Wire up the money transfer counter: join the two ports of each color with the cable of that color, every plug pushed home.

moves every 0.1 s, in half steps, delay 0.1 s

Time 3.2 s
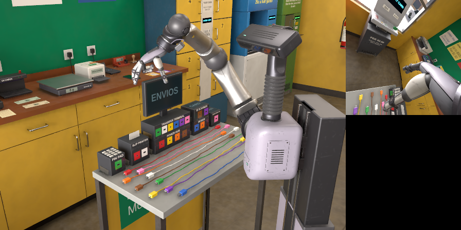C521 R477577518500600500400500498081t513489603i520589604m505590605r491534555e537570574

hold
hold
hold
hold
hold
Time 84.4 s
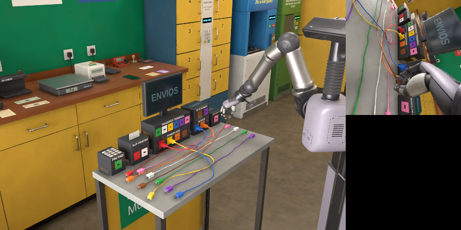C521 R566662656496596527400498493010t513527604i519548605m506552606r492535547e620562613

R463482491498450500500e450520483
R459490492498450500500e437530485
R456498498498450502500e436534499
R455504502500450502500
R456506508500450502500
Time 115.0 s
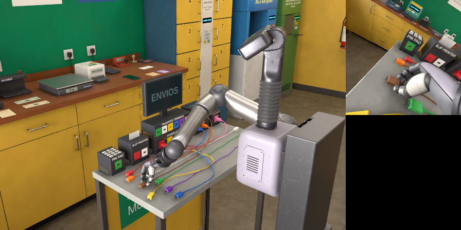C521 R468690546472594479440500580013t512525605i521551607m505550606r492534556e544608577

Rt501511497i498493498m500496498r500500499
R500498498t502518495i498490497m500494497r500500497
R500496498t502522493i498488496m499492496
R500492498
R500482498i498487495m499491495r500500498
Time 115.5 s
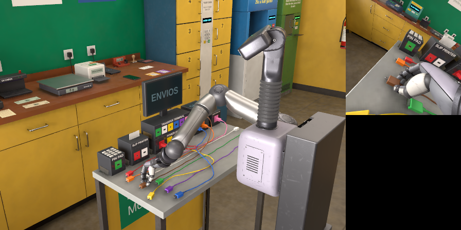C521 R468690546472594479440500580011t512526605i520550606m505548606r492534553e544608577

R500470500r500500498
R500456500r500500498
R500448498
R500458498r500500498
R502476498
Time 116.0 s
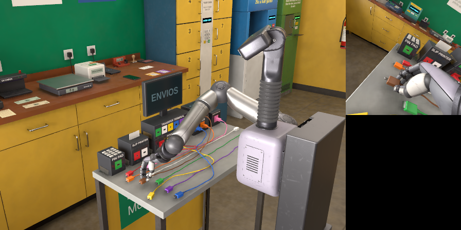C521 R468682546472594479440500580010t512526605i521549606m505547605r492534550e546603577

hold
Rr500501498
hold
hold
R521476525502514500500e520488515
R544456550502528500500r500501499
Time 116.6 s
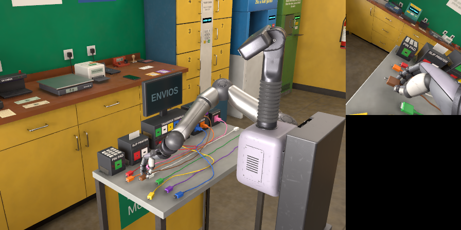C521 R468681546472594479440500580010t512526605i521549606m505547605r492535548e546602577

R564448575502542500500
R575456583500546500500
R577472587502548500500
R577482587502548502500
R577492589502548500500
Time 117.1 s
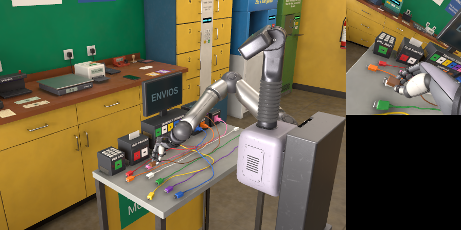C521 R481672563466594489466499594010t512526605i521549606m505547605r492536547e560595584

R579496589502548500500
R578500591502548500500e558500530
R579500589502548500500e558504530
R576500591502548500500
R577498589502548500500
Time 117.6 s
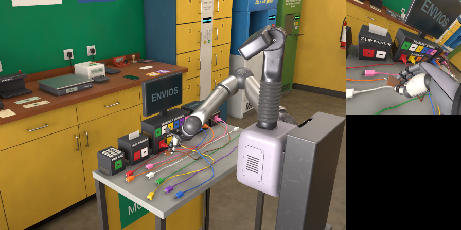C521 R496671581464593501497498600010t512526605i521549606m505547605r492536547e570595589

R577500589502548500500
R577500589502548500500
R577500589502548500500
R577498589502548502500
R577498589502548502500
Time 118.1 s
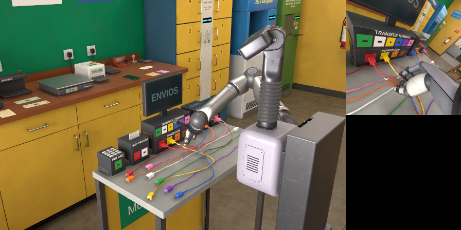C521 R513672601466593514532498595010t512526605i521549606m505547605r492536547e582595593

R574498591502548500500e550518515
R568504594502548500500
R555508598502548500500
R525520600502548500500
R495528598502548500500
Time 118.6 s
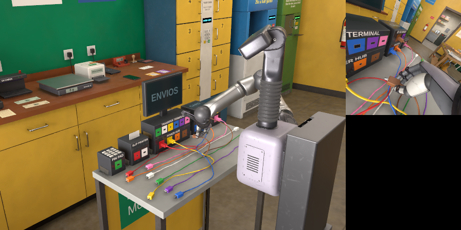C521 R528672621472592526563498578010t512526605i521549606m505547605r492536547e592599596

R466534586502538500500
R452534568502528500500
R462524539
hold
R494502503
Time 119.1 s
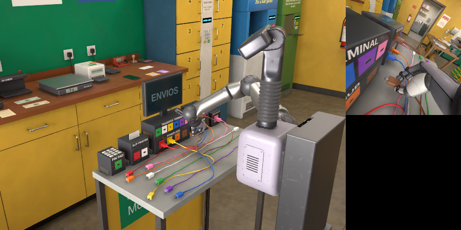C521 R524679639480592533581497558010t512526605i521549606m505547605r492536547e579605597

R498498498502500502500
hold
hold
R500496498
hold
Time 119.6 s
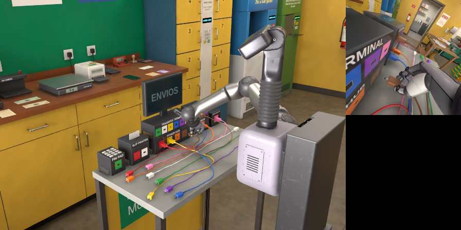C521 R523679639479592533581498558010t512526605i521549606m505547605r492536547e578606597

hold
R502494498
hold
hold
hold
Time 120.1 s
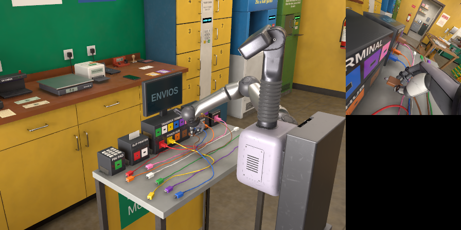C521 R523679640479592533581498558010t512526605i521549606m505547605r492536547e578606597

hold
R487506506498502498500
R476514515
R473514519498502498500
R478508515
R484500512500502500500
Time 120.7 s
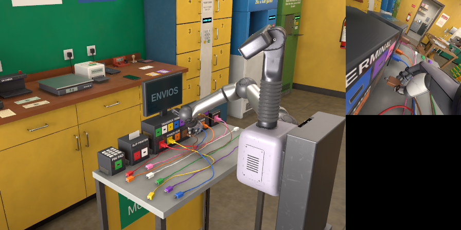C521 R520681642481593533582497557010t512526605i521549606m505547605r492536547e573608596

R485498508500504500500
R485498506505508505500
R485498506511510510500
R487498504511508510500
hold
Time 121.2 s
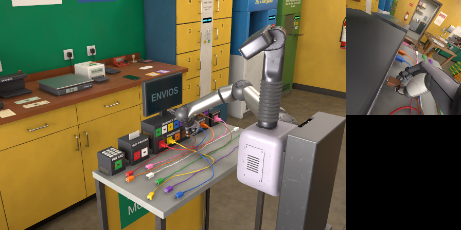C521 R518681644480592535584498554010t511526605i521549606m505548605r492536547e571610596

hold
hold
R483498508496510497500
R476496513491518493500
R468496516491526493500
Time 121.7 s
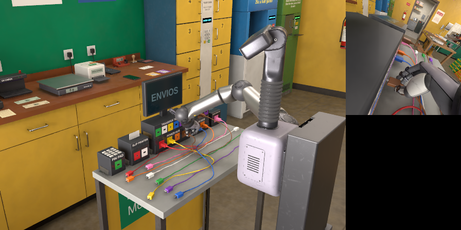C521 R517681644481591537587498549010t509526605i521549606m505548605r492536547e567611595

R466498515494526497500
R472502512498518500500
R477498509502506502500
R487500506504488503500
R498500502504474503500
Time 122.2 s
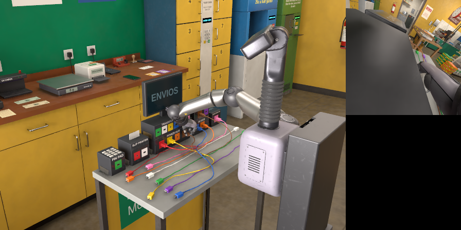C521 R515681645490593535593496537009t506529604i522550606m504552606r492536547e561616593

R508500497507464507500
R515500494511462512500
R513500494509470511500
hold
Rt504517494i497489496m500491496r500501500
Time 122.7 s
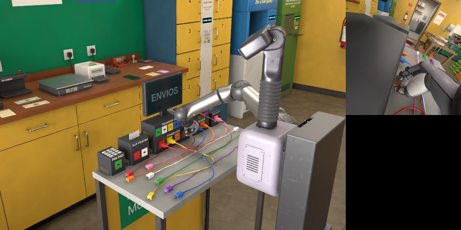C521 R516681645478591536583498555010t510527605i522550606m505549605r492536547e571609596

R503498494t503516495i497490497m500492497
Rt503518494i496489497m500491497
Rt503520493i496488496m500491496
Rt503518494i497490496m499493496r500500501
R501498496t502509497i499497498m499500498r500498504
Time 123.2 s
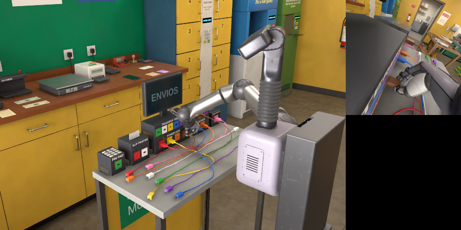C521 R517681645476590536582499558010t512526605i521550607m506548605r492536547e572609596

Rt501498499i500506499m500508500r500497507
R501496496t501495499i500509499m500511500r500499506
R503494496t501494500i500508499m500510501r500500505
R503492496i499505500m500505500r500500503
R505486493t500498500
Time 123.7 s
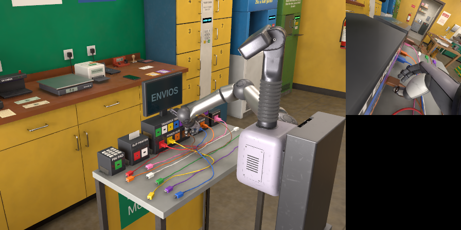C521 R517681645476590536582499557025t513521604i521558605m505558605r492534554e573609596

R510476489
R518464470500496498500
R528458441500488498500i500499500
R522458416500476498500
R503466404500464498500
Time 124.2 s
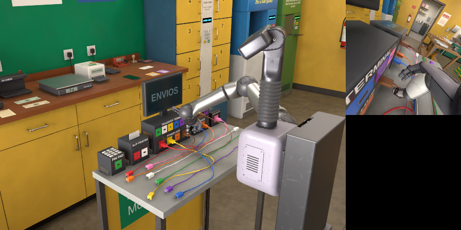C521 R520675639475590535579498561026t513520604i520559605m505559605r492534556e580602596

R475476402498458498500e521474493
R450486408498454498500e497484492
R435494416499454496500e479490491
R428496422499452496500
R426498421499452496500
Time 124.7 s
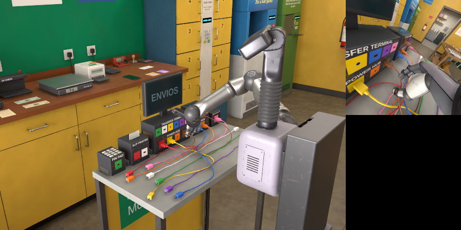C521 R514671621468591527560497580026t513520604i520558605m505559605r492534556e581599595

R424498423498452498500
R424498423498454498500
R422498423498454498500
R422498423500454498500
R422498423500452498500
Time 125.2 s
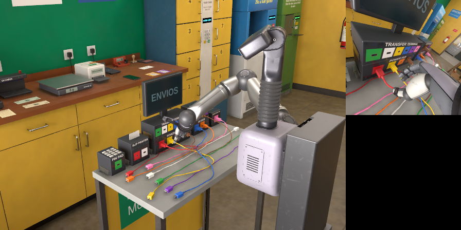C521 R498671605463592514529497596026t513520604i520558605m505559605r492534556e572597591

R423498425498452498500
R423498425498452498500
R423498425498452498500
R422500423498452498500
R422500423498454498500e458516480
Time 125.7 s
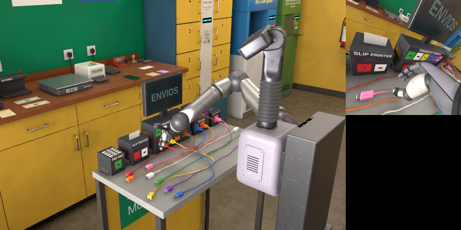C521 R482671589463593500494498600026t513520604i520558605m505559605r492534556e563597587

R424502423498454498500
R426508423500454498500
R428512422500452498500
R432520420498452498500
R436524421498454500500
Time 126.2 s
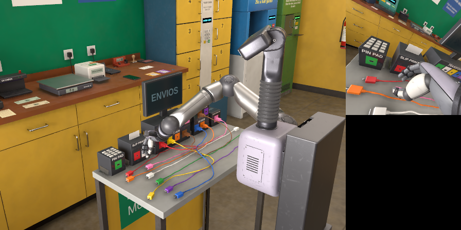C521 R465673572467594487461499592026t513520604i520558605m505559605r492534556e553601582

R450524437498464500500
R471514462500478500500
hold
R499500494
hold
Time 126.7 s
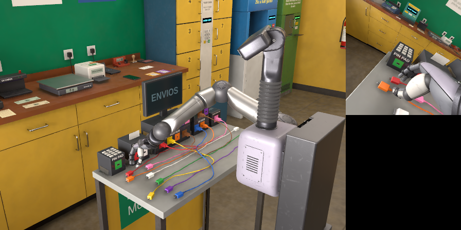C521 R456677561472594479440500580026t513520604i520558605m505559605r492534556e546605578

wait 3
R500500500
R500502500
hold
R500500498
hold
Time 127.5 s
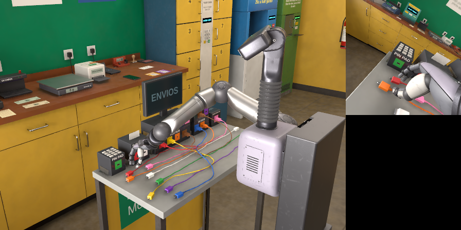C521 R456677561472594479440500580026t513520604i520558605m505559605r492534556e546605578

hold
R493522493
R487546488498502500500
R486560486
R488558486
R493544491
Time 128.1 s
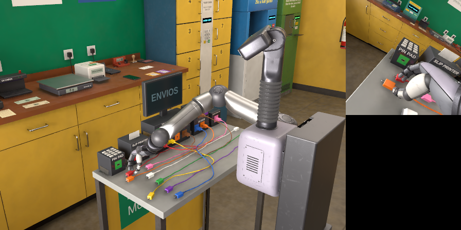C521 R454686559472594479441501581026t513520604i520558605m505559605r492534556e542611576

R499530496
R500514498
R502508498t500503500i500496500m500498501
Rt500504500i500495500m500497501
R500506500i500495500m500497501
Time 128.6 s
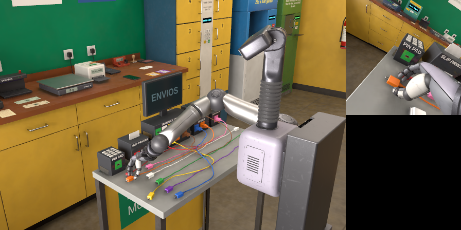C521 R453689558472594479441500581021t513522604i520555605m505556605r492534556e541613575

Rt500504501i500495500m500496501
Ri500495500m500496501
Rt500504500i500494500m500496501
Rt500501499i500499499m500496500
Ri500500499m500496500
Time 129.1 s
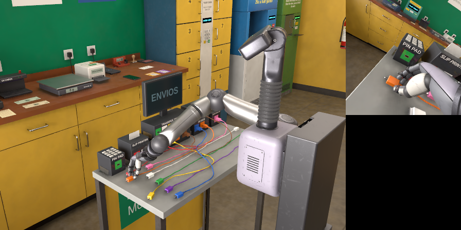C521 R454689559472594479441500581012t513525605i520551606m505548605r492534556e541613575

Rt500505499i499496499m500500499
R501500496t501513497i499492498m500498499r500500498
R501496496t502519494i498489497m499495497
R500486498t502520493i498488496m499493497r500500497
R500472498
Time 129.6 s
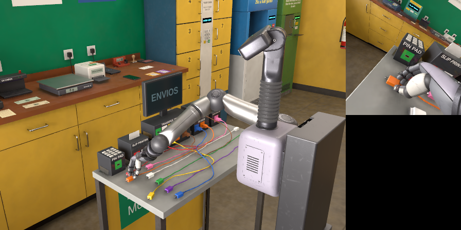C521 R453689558472594479441500581007t513528604i520549605m505547605r492534554e541612575

R500458498r500500498
R501450496t500508498i500496499m500495498r500500498
R500458498t500501500i500498500r500500498
Rt501503499i499497499m500498499r500500498
Rt499496503i500498501m501499502r500500505
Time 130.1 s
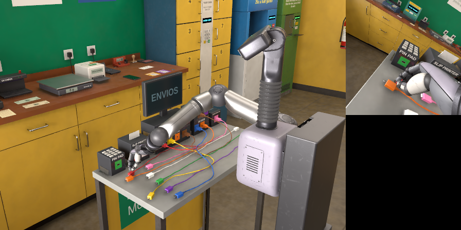C521 R453681558472594479441501581000t513538601i519544604m505543603r492534550e543608576

Rr500500505
Rt500498503
Rt500502501
R500486498t500491500i501511500m500511500
R500466498t500485500i502517501m501516500e509488505
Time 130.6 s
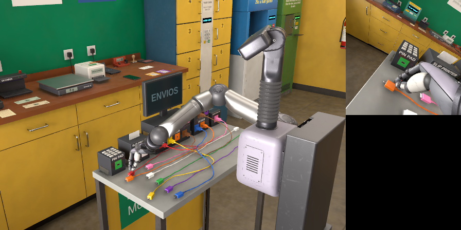C521 R453681558472594479441501581000t513535605i520543606m506543605r492534555e543608576

R500458498i500514500m500514500
R502468500
Ri499502499m499503500
hold
hold
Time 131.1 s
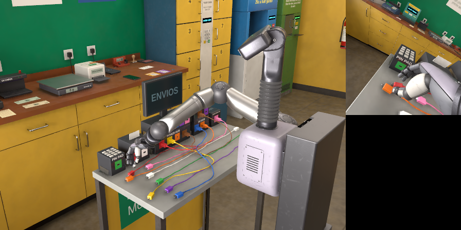C521 R453675558472594479441501581026t513520605i520558605m505559605r492534555e544605576

hold
R509506507502508500500
R516514516502516500500
R516512516502516500500
R511506510
hold
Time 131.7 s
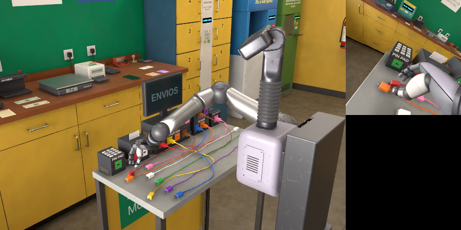C521 R455677561471594482447500585026t513520605i520559605m505559605r492534555e545605576

hold
hold
R477524479
R457550462
R450564455498500500500
R459560462
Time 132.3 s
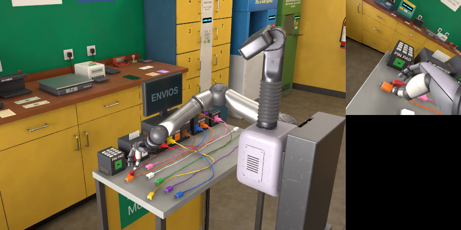C521 R452682558471594482447500585026t513520605i520559605m505559605r492534555e539611572

R477544479
R491528489
R506514501
R513504510
R522500517
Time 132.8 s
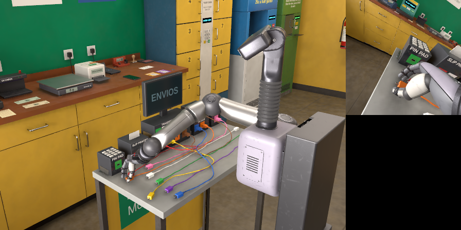C521 R447689554471594481447501585026t513520605i520559605m505559605r492534555e536616569

R526498520
R528498520
R526498518
R516500512
hold
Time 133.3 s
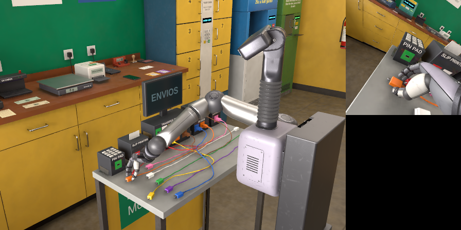C521 R453690558470594481448501585026t513520605i520559605m505559605r492534555e540613574

hold
hold
R501498496500502500500
Rt500506500i500496500m500496500
R501500496i500495500m500495500
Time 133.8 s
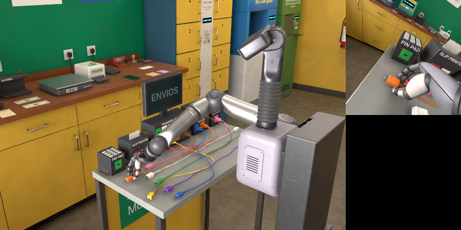C521 R453690559470594481448501585026t513520605i520559605m505559605r492534555e540613574

R500502498502502500500t500506500i500495500m500495500
Rt499505500i500495500m500495500
R500500498t499503500i500495500m500495500
R502500498500500500500t500500499i500499500m500495500
Rm500494500
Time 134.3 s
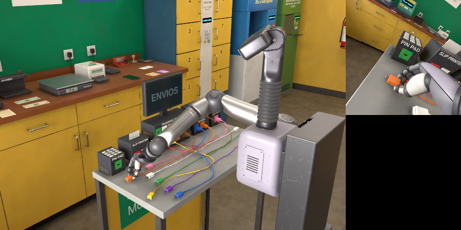C521 R453690559470594482449500586014t513526605i521553606m505551605r492534555e539613573

Rm500494499
R500498498t500509498i499494498m500498498
R500496498t501517495i498491497m499496497r500500498
R500492498t501519494i498491497m499496497
R500482498t501515496i499492498r500500497
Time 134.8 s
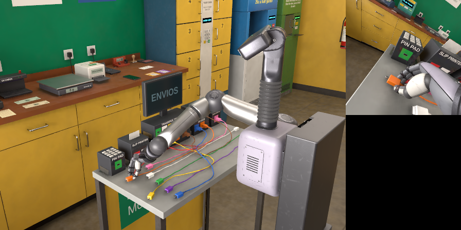C521 R453690559470594482449500586011t512526604i520552605m505549605r492534555e539613573

R500470498t502514496m500495498
R500456498r500500498
R500448498r500500498
R502458498
Rr500500498
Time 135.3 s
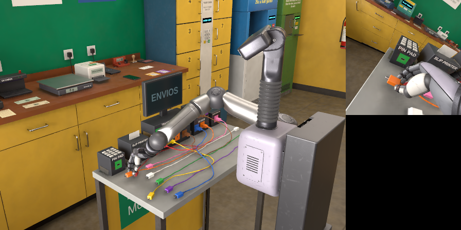C521 R453683559470594482449500586011t512527604i521552606m505549605r492534551e541608574

hold
Rr500500498
hold
hold
R526476520500514500500r500501499
R551456539500528500500
